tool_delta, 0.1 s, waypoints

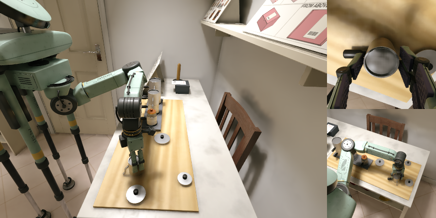R -99 516 451, 0 100 0, 43 0 -90, 62. Base. Camera 584, 1 52 86, 100 -3 0

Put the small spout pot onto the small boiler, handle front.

R500500500500500500483 B501500500
